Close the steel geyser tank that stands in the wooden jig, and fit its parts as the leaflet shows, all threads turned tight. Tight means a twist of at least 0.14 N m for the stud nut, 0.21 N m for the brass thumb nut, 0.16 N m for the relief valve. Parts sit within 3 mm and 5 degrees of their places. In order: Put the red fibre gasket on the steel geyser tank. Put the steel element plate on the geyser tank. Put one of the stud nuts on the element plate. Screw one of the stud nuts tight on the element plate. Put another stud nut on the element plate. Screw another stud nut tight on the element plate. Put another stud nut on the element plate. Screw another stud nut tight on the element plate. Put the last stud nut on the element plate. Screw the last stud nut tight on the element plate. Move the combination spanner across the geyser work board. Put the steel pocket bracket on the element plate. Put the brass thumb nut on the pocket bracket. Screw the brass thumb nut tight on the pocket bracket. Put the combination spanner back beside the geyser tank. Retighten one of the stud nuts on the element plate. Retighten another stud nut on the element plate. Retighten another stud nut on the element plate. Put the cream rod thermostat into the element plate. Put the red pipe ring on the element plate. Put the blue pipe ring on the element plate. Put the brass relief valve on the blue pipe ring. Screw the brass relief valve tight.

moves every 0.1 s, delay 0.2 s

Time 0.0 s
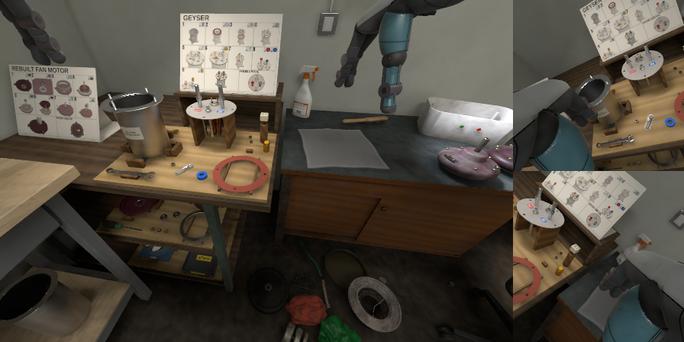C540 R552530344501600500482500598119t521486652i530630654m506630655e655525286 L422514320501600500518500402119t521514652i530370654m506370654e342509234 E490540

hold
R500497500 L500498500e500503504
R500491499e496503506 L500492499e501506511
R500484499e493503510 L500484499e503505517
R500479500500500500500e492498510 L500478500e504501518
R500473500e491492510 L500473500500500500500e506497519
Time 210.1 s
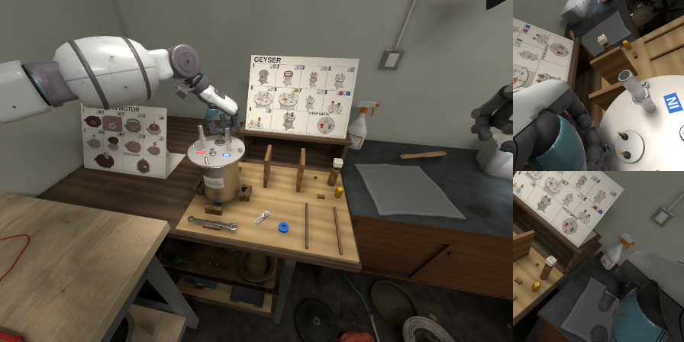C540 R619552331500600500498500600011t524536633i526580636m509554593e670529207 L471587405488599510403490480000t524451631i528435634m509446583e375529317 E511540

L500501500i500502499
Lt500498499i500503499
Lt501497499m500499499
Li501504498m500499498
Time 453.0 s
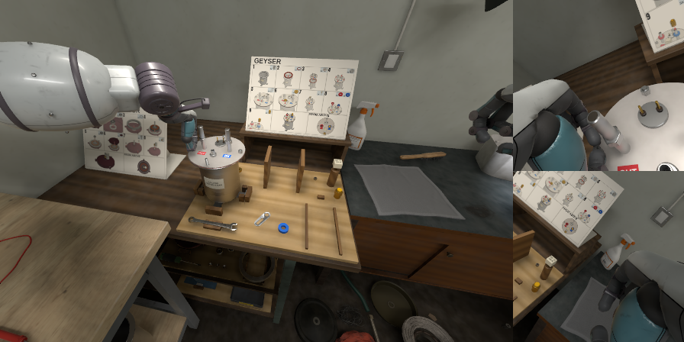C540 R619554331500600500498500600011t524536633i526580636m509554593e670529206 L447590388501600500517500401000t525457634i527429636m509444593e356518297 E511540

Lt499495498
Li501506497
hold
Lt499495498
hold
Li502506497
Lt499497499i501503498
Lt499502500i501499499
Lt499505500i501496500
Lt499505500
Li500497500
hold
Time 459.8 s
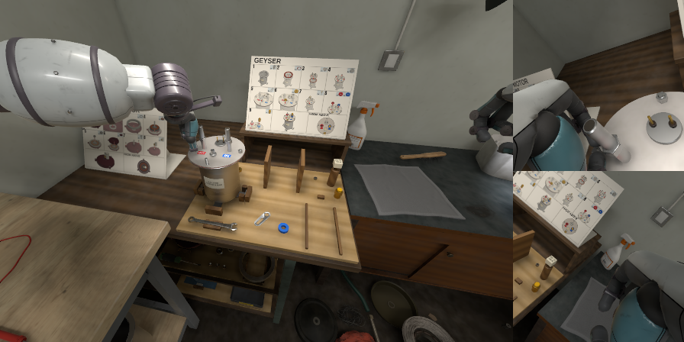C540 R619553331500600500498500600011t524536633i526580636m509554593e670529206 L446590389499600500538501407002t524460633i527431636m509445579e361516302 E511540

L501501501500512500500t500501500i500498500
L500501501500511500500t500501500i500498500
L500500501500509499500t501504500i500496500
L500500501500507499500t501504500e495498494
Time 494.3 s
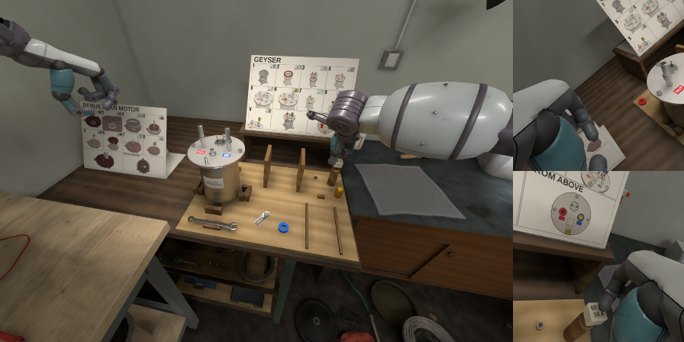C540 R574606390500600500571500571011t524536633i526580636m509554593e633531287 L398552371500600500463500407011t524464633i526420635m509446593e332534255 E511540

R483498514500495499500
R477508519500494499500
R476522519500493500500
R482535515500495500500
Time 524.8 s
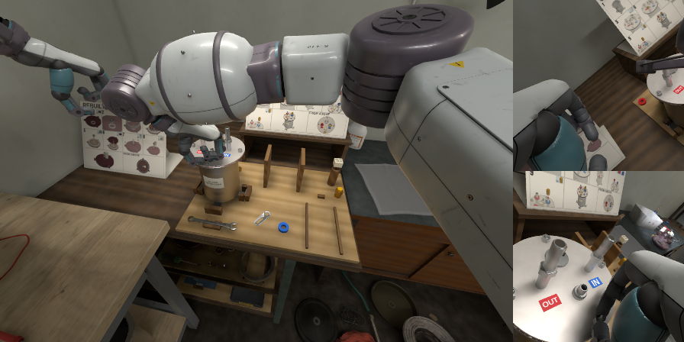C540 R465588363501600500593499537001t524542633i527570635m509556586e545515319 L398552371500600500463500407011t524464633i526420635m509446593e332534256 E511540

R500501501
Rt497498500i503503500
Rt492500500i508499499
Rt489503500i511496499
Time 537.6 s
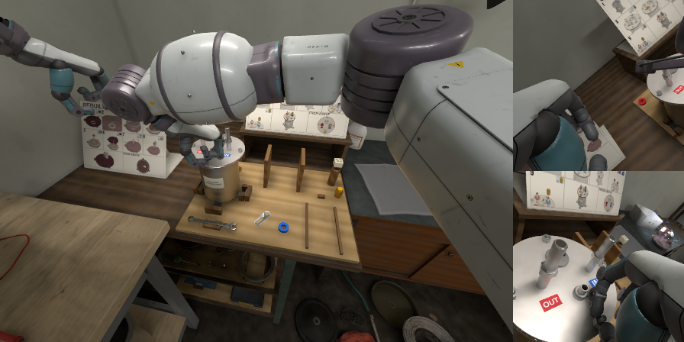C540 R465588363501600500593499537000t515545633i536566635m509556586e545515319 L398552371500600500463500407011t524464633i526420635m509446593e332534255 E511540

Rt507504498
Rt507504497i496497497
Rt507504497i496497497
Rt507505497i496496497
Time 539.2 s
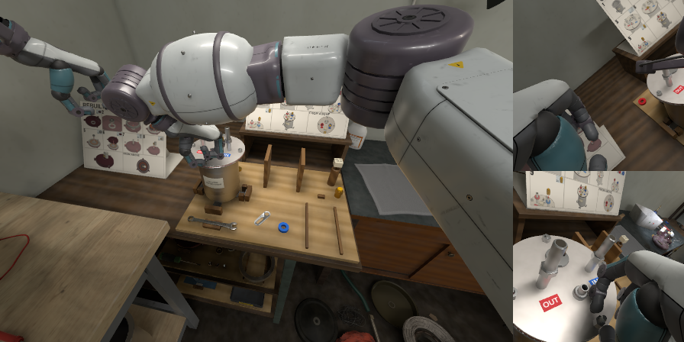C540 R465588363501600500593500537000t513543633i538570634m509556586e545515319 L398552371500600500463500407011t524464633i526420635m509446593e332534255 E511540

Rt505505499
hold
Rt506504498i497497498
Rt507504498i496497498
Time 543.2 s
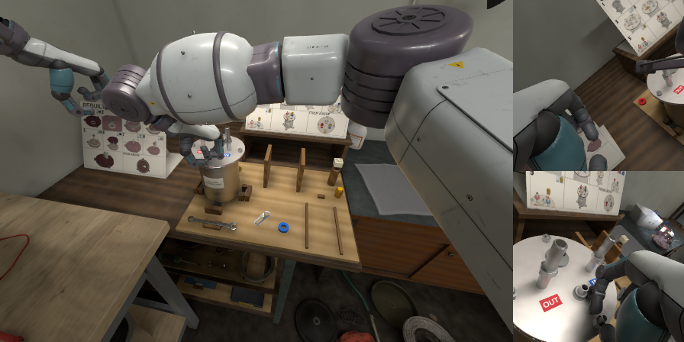C540 R465588363500600500593500537000t514545632i537566634m509556586e545515319 L398552371500600500463500407011t524464633i526420635m509446593e332534255 E511540

Ri497496498
Rt506504498i497497497
Rt506504498i496497497
Rt507504497
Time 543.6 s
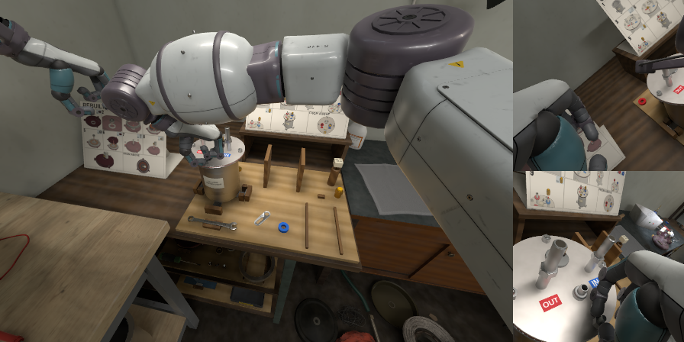C540 R465588363500600500593500537000t516544633i535567635m509556586e545515319 L398552371500600500463500407011t524464633i526420635m509446593e332534255 E511540

Rt508504497i496496497
Ri496496497
Rt506505498
Rt505505498
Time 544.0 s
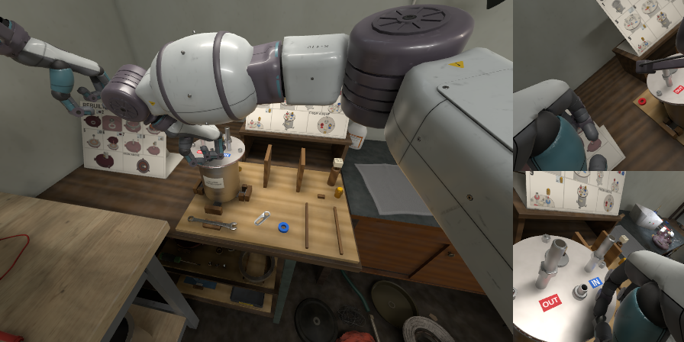C540 R465588363500600500593500537000t522542633i529570635m509556586e545515319 L398552371500600500463500407011t524464633i526420635m509446593e332534255 E511540

Rt503499500i500501500
Rt502496500i500505500
hold
Rt496497500i502503500
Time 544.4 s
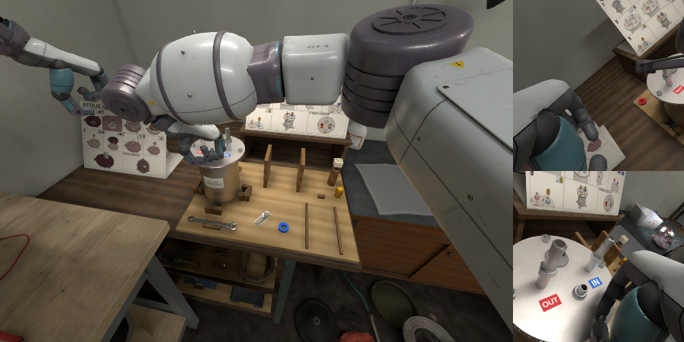C540 R465588363500600500593500537002t525541633i527571635m509556586e545515319 L398552371500600500463500407011t524464633i526420635m509446593e332534256 E511540

Rt491500500i507499500
Rt488503500i510496500
Rt490505500i508495500
Rt496506500i503495499
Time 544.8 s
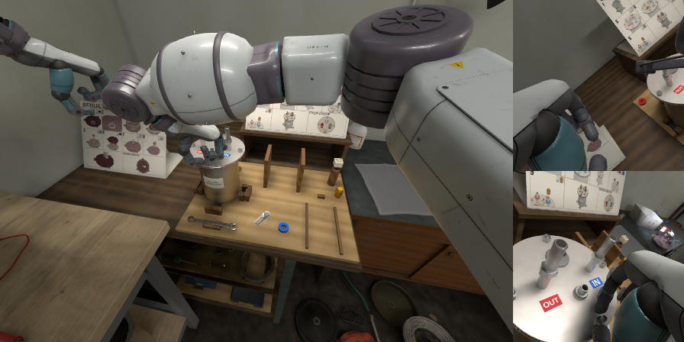C540 R465588363501600500593500537006t519539633i533574635m509556586e545515319 L398552370500600500463500407011t524464633i526420635m509446593e332534255 E511540

Rt502507499i498494498
Rt506507499i496493498
Rt506505499i496495498
Rt506504499
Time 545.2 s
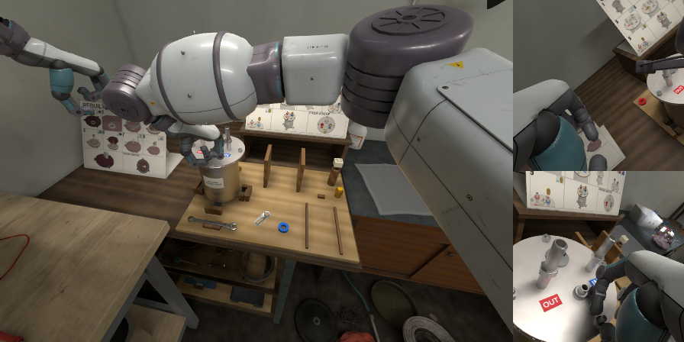C540 R465588363501600500593500537000t514546633i536566634m509556586e545515319 L398552371500600500463500407011t524464633i526420635m509446593e332534255 E511540

Rt506503498
Rt506503498i496497498
Rt507503497
Rt508504497i496497497
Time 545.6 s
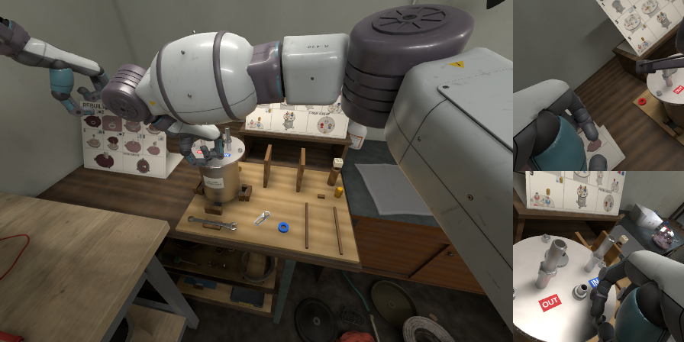C540 R465588363500600500593500537000t517544633i534567635m509556586e545515319 L398552371500600500463500407011t524464633i526420635m509446593e332534256 E511540

Rt507504497i496497497
Rt507505498
hold
Rt503504498
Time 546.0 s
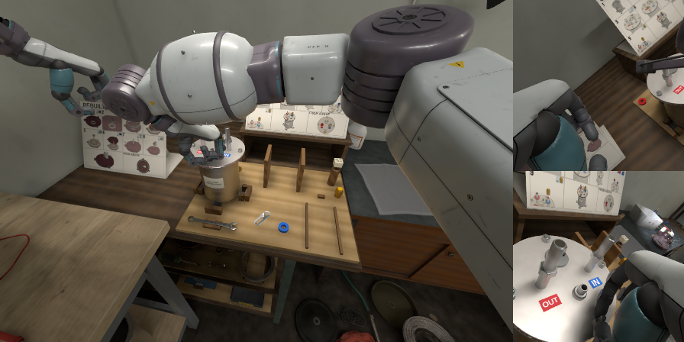C540 R465588363500600500593500537000t523542632i528570635m509556586e545515319 L398552371500600500463500407011t524464633i526420635m509446593e332534256 E511540

Rt502501499i500499499
Rt502497500i499503500
Rt502496500i499505500
Rt500496500
Rt499498500
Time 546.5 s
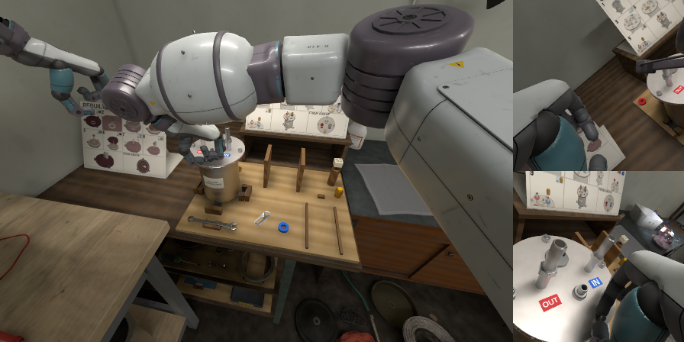C540 R465588363500600500593500537003t526541632i527571635m509556586e545515319 L398552371500600500463500407011t524464633i526420635m509446593e332534255 E511540

Ri501501500
Rt499500500
Ri499500500m500500501
Ri499502500m500499504
Rt500501501m500499505
Ri500499501m500499505
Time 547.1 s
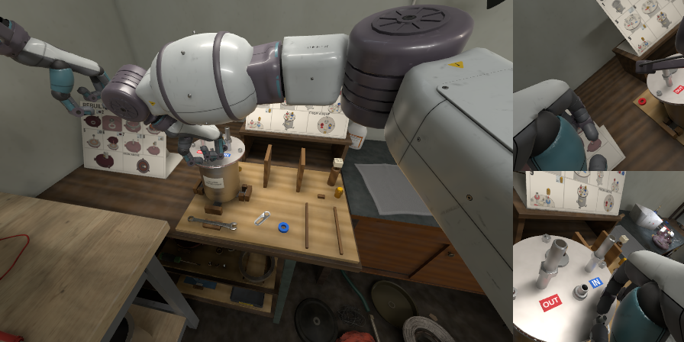C540 R465588363501600500593500537007t525538632i527575635m509556587e545515319 L398552371500600500463500407011t524464633i526420635m509446593e332534255 E511540

Rt499505501i500496501
Rt499505500i500495500
Rt500505500i501494500
Rt500499500i501495500
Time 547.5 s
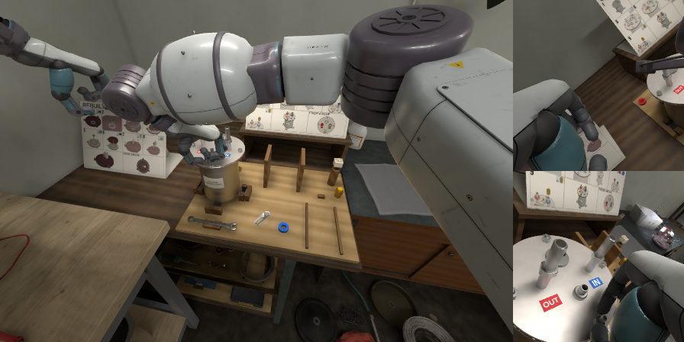C540 R465588363501600500593500537003t524541634i527574636m509555593e545515319 L398552371500600500463500407011t524464633i526420635m509446593e332534255 E511540

Rt500500499i500499499
Rt500502498i500498498m500500498
Rt500505498i500497498m500499496
hold
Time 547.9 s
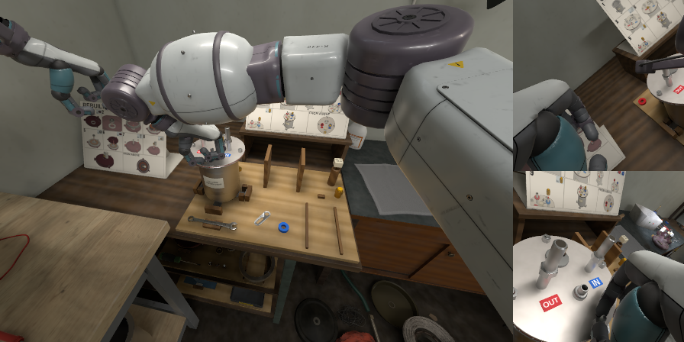C540 R465588363500600500593500537002t524541633i527570636m509555593e545515319 L398552371500600500463500407011t524464633i526420635m509446593e332534255 E511540

Rt501505499m500500496
Ri501496498m500500496
Rm500500496
Rm500500496
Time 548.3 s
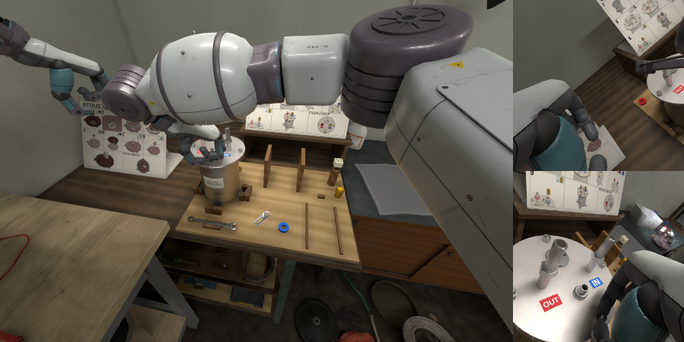C540 R465588363501600500593499537000t524542633i527570635m509554588e545515319 L398552371500600500463500407011t524464633i526420635m509446593e332534255 E511540

Rm500500496
hold
Rm500500496
hold
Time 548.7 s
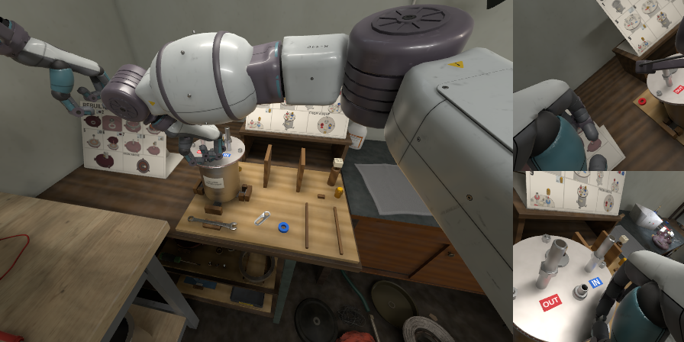C540 R465588363501600500593500537000t524542633i527570635m509554582e545515319 L398552371500600500463500407011t524464633i526420635m509446593e332534255 E511540

hold
Rm500502499
hold
hold
hold
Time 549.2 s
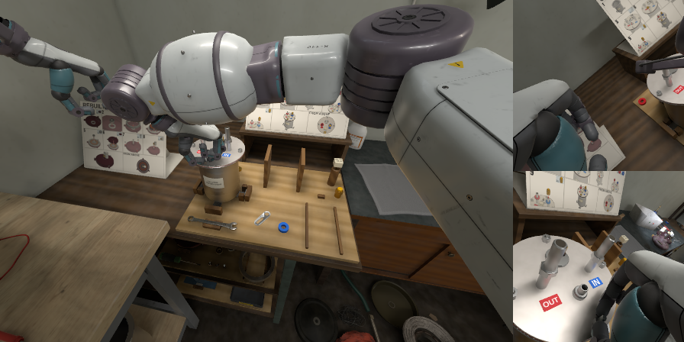C540 R465588363501600500593500537001t524542633i527570635m509556579e545515319 L398552371500600500463500407011t524464633i526420635m509446593e332534255 E511540

hold
Rt500503499i500498499m500500501
Rt500496500i501504500m500500502
Rt499496500i501505500m500500503
Rt496497500i504503500m500500503
Rt492501500i508499500m500500503
Rt490504500i509496500m500500503
Rt492505500i506495500
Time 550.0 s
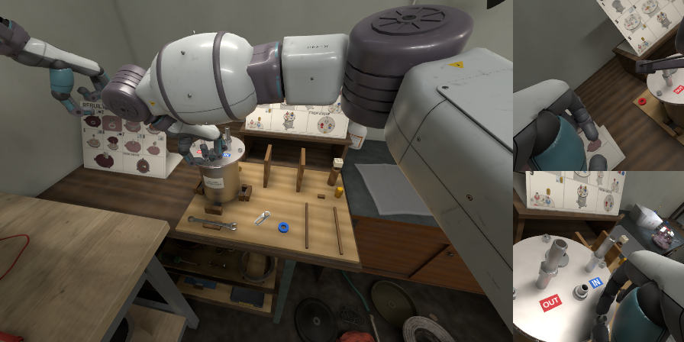C540 R465588363501600500593500537006t523539633i529574635m509556582e545515319 L398552371500600500463500407011t524464633i526420635m509446593e332534255 E511540

Rt497505500i501495500m500500502
Rt503506499i498494499
Rt506507499i496493498
Rt506505499m500500501
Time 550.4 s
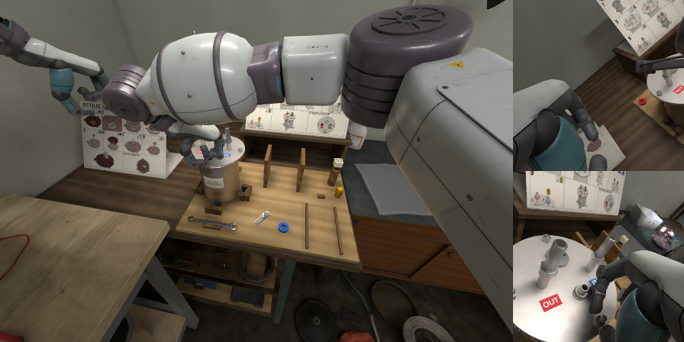C540 R465588363501600500593500537000t513544633i538568635m509556585e545515319 L398552371500600500463500407011t524464633i526420635m509446593e332534255 E511540

Ri497496498
Ri496497497
Rt506503498
Rt507503497i495497497
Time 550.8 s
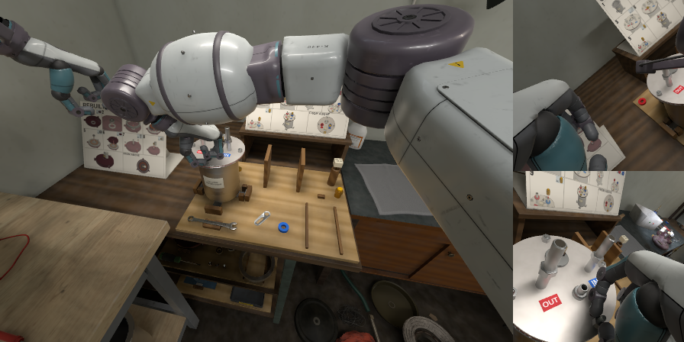C540 R465588363500600500593500537000t515545634i536567636m509556586e545515319 L398552371500600500463500407011t524464633i526420635m509446593e332534256 E511540

Rt508503497m500500501
Rt508504497i496496497
Rt507505498
Ri498496497
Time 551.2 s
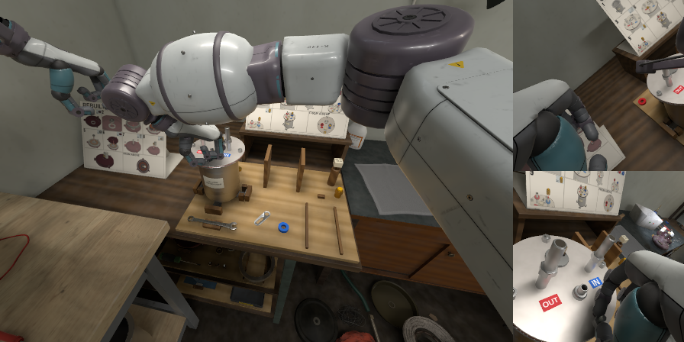C540 R465588363500600500593500537000t521543633i530569636m509556587e545515319 L398552371500600500463500407011t524464633i526420635m509446593e332534255 E511540

Rt503499500i499501499
Rt501496500i499504499
Rt501495500i500505500
Rt498497500i502503500
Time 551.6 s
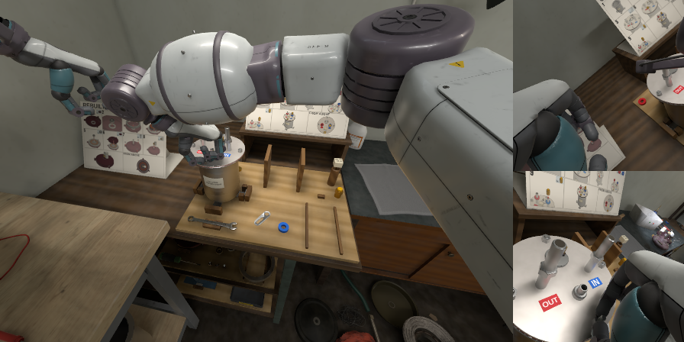C540 R465588363500600500593500537000t525542633i527570635m509556587e545515319 L398552371500600500463500407011t524464633i526420635m509446593e332534256 E511540

Rt493500500i506500500
Rt489503500i510497500
Rt489505500i509495500
Rt494506500i504495500
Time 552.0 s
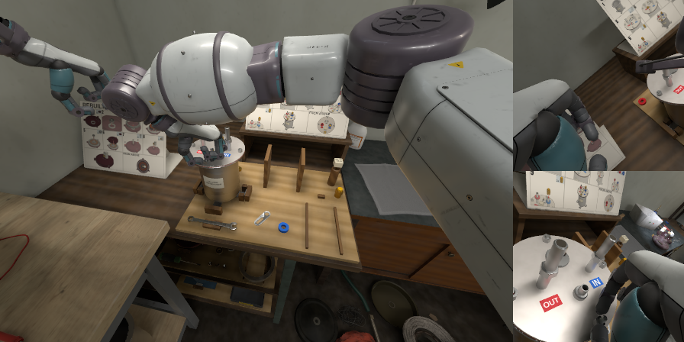C540 R465588363501600500593500537006t520539633i532574635m509556587e545515319 L398552370500600500463500407011t524464633i526420635m509446593e332534255 E511540

Rt501506499i499494499
Rt505507499i496493498
Rt506506499i496494498
Rt506504500
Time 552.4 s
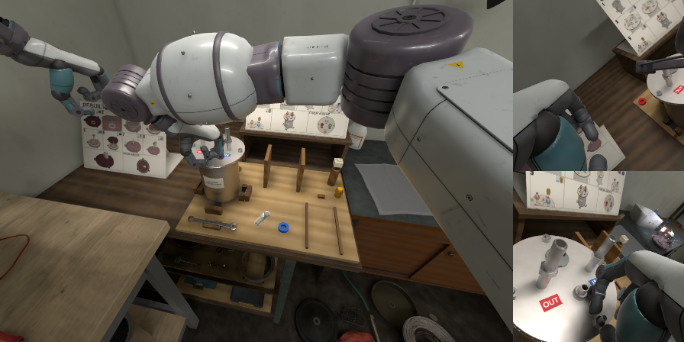C540 R465588363501600500593500537000t514545633i537567635m509556587e545515319 L398552371500600500463500407011t524464633i526420635m509446593e332534255 E511540

Rt506504499i497497498
Rt506503498i496497497
Rt507503497i496497497
Rt507503497i495497497
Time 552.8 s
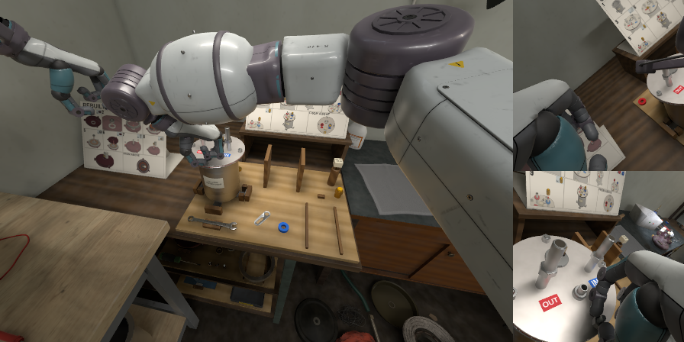C540 R465588363500600500593500537000t516545634i536567636m509556587e545515319 L398552371500600500463500407011t524464633i526420635m509446593e332534256 E511540

Rt508504498
R500500501i496496498
Rt506505498
hold
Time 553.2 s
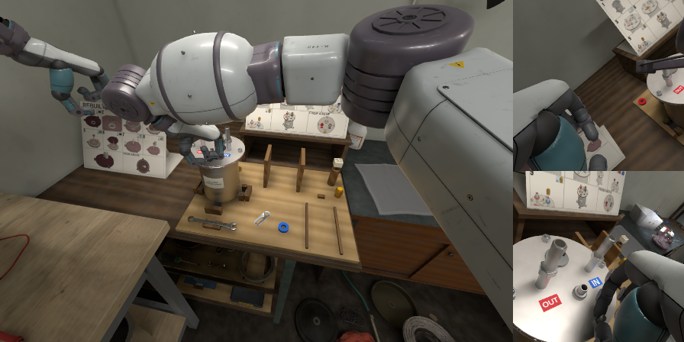C540 R465588363500600500593500537000t522543633i530569636m509556587e545515319 L398552371500600500463500407011t524464633i526420635m509446593e332534255 E511540

Rt502498500i500502499
Rt501495500i499505499
Rt500496500i501505500
Rt495498500i505502500
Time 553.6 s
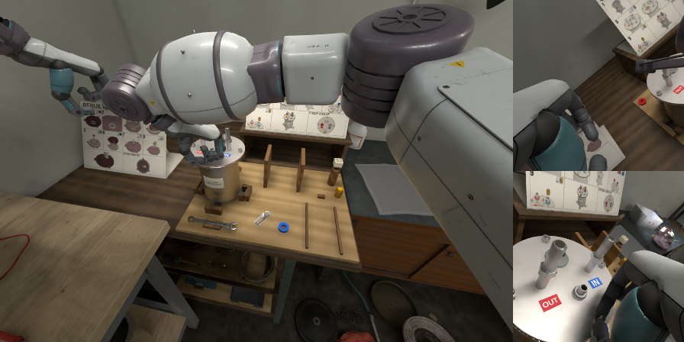C540 R465588363500600500593500537002t525541633i527571635m509556587e545515319 L398552371500600500463500407011t524464633i526420635m509446593e332534256 E511540

Rt491502500i509498500
Rt489504500i510495500
Rt492505500i506495500
Rt498506499i501495499
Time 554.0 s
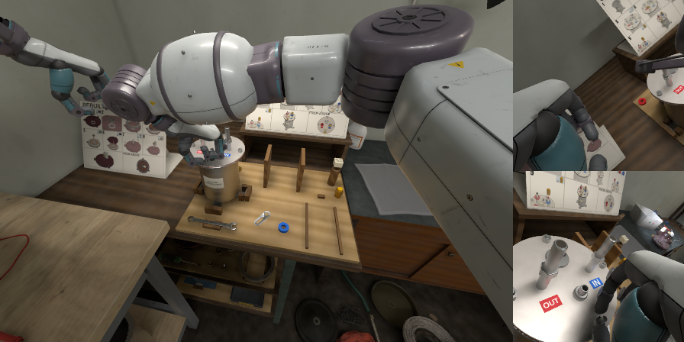C540 R465588363501600500593500537006t520539633i533574635m509556587e545515318 L398552370500600500463500407011t524464633i526420635m509446593e332534255 E511540

Rt503507499i497494498
Rt505507499i495493498
Rt505504500
Rt506504499i497497499
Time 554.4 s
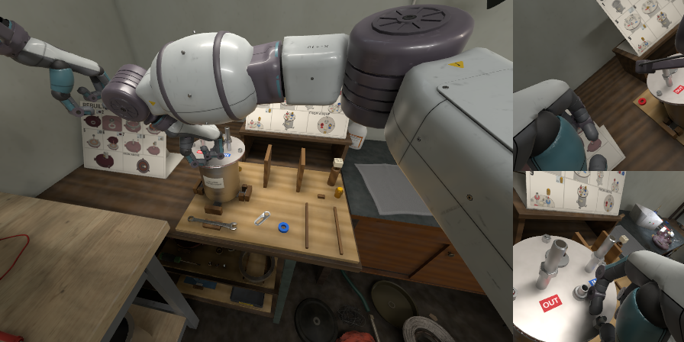C540 R465588363501600500593500537000t514545633i537567634m509556587e545515319 L398552371500600500463500407011t524464633i526420635m509446593e332534255 E511540

Rt507503498i497497498
Rt507503498i496497498
Rt507504497i496497497
Rt507504497i496497497
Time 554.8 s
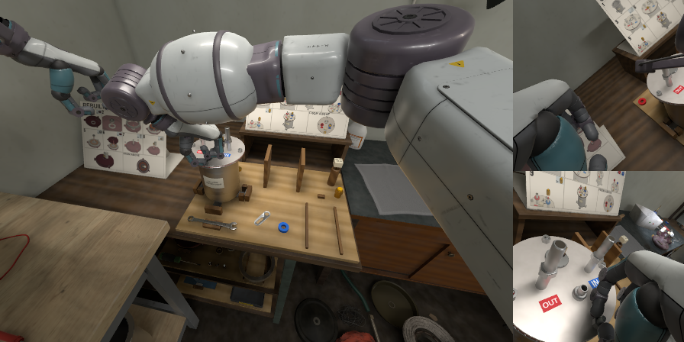C540 R465588363500600500593500537000t517544634i534567636m509556587e545515319 L398552371500600500463500407011t524464633i526420635m509446593e332534256 E511540

Rt507505497i496497497
Rt507505498
hold
Rt503499500i500501500
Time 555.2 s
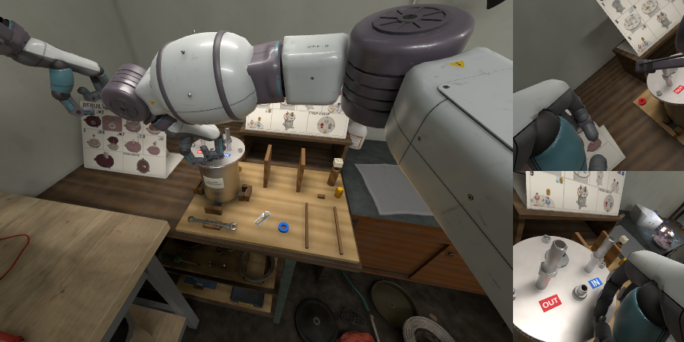C540 R465588363500600500593500537000t522543633i529570636m509556587e545515319 L398552371500600500463500407011t524464633i526420635m509446593e332534256 E511540

Rt502496500i500504500
Rt501495500i500505500
Rt496497500i502503500
Rt492500500i507500500
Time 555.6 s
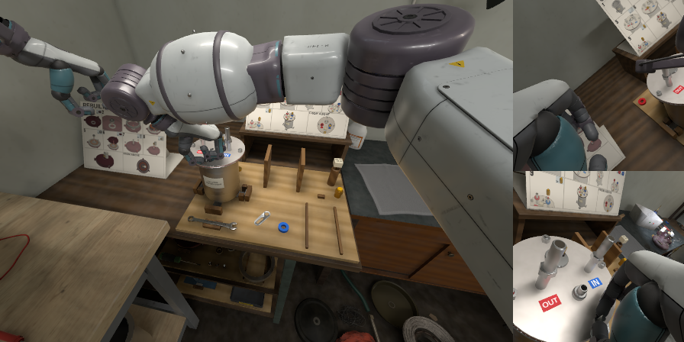C540 R465588363500600500593500537004t526540633i527572636m509556587e545515319 L398552371500600500463500407011t524464633i526420635m509446593e332534255 E511540

Rt489504500i510496500
Rt490505500i508495500
Rt495506499i503495499
Rt501506499i498494498
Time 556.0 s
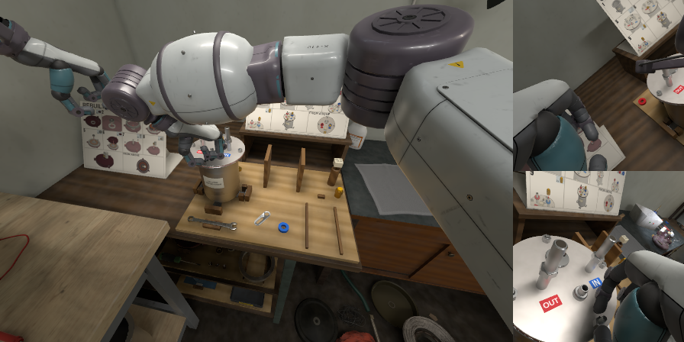C540 R465588363501600500593500537005t518539633i535573636m509556587e545515319 L398552371500600500463500407011t524464633i526420635m509446593e332534255 E511540

Rt505507499i496493498
Rt506505500
Rt506504499i497497499
hold
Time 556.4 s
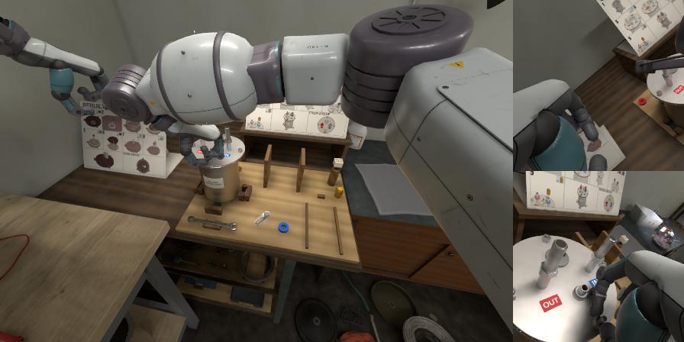C540 R465588363501600500593500537000t514546633i536566635m509556587e545515319 L398552371500600500463500407011t524464633i526420635m509446593e332534255 E511540

Rt506503498i496497498
Rt507503497i496497497
Rt508504497i496497497
Rt508504497i496497497
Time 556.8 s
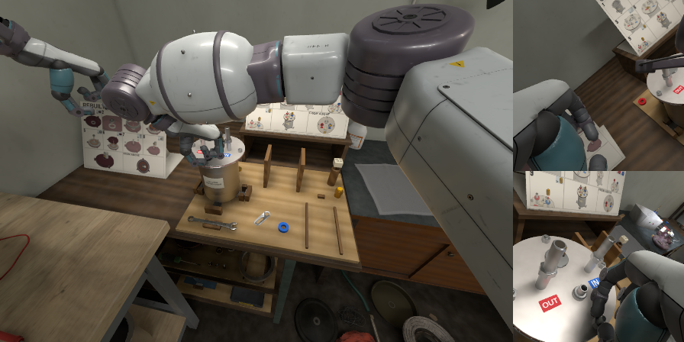C540 R465588363500600500593500537000t517544634i533568636m509556587e545515319 L398552371500600500463500407011t524464633i526420635m509446593e332534256 E511540

Rt507505498
Rt506505498
Rt503499500i499500500
Rt502497500i499503500
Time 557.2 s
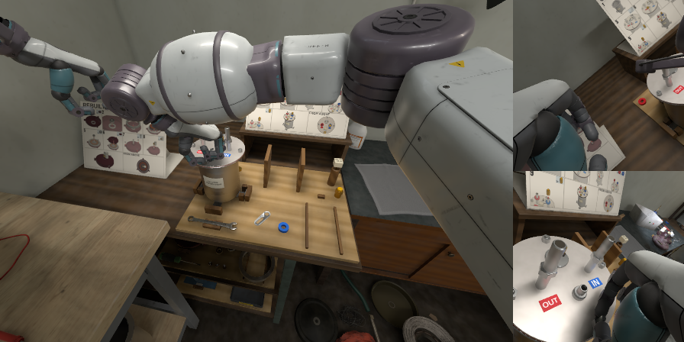C540 R465588363500600500593500537000t523543633i528570636m509556587e545515319 L398552371500600500463500407011t524464633i526420635m509446593e332534256 E511540

Rt501495500i499505500
Rt499496500i501504500
Rt494499500i506501500
Rt490503500i510498500
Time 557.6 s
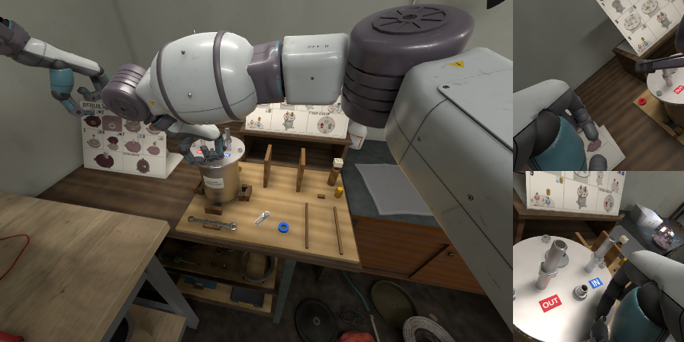C540 R465588363500600500593500537004t525540633i527572636m509556587e545515319 L398552371500600500463500407011t524464633i526420635m509446593e332534255 E511540

Rt489505500i510495499
Rt493505500i505495499
Rt499506500i499494499
Rt504507499i496493499
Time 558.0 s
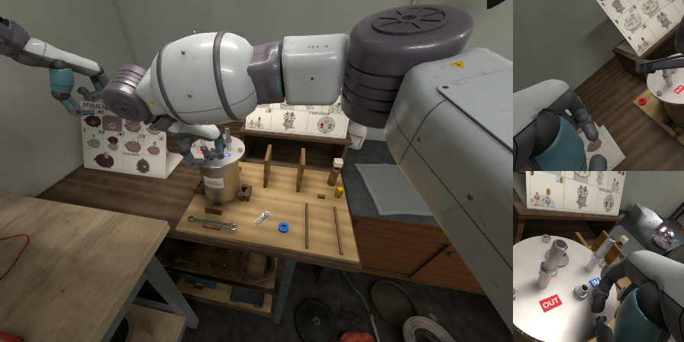C540 R465588363501600500593500537001t514542633i538571635m509556587e545515319 L398552371500600500463500407011t524464633i526420635m509446593e332534255 E511540

Rt506507499i496493499
Rt506504499i497496499
Ri497497498
Rt506503498i496497498
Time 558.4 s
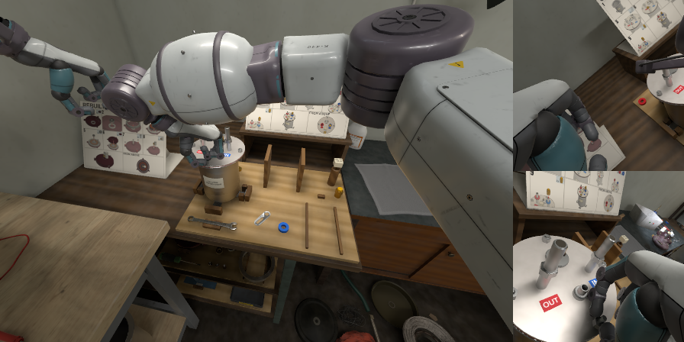C540 R465588363501600500593499537000t514546634i536565635m509556587e545515319 L398552371500600500463500407011t524464633i526420635m509446593e332534255 E511540

Rt507504497i496497497
Rt508504497i496497497
Rt508504497i496497497
Rt507505497i496497497
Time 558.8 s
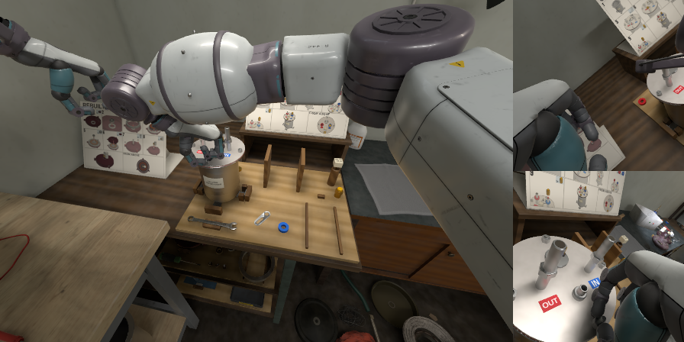C540 R465588363500600500593500537000t518543634i533568636m509556587e545515319 L398552371500600500463500407011t524464633i526420635m509446593e332534255 E511540

Rt506505498
Rt505505498
Rt502498500i499502500
Rt501495500i499505500
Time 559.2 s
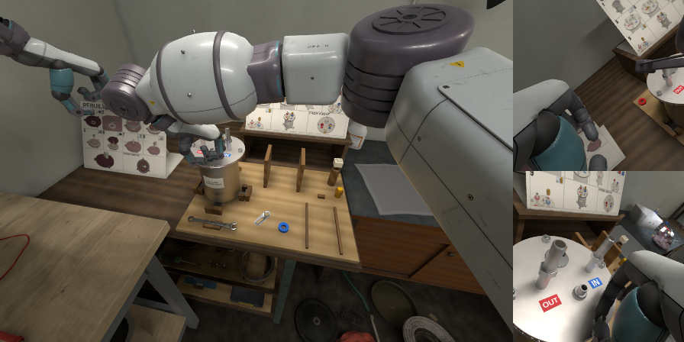C540 R465588363500600500593500537000t524542633i527570636m509556587e545515319 L398552371500600500463500407011t524464633i526420635m509446593e332534256 E511540

Ri500505500
Rt496497500i504503500
Rt491501500i508499500
Rt488504500i510496500
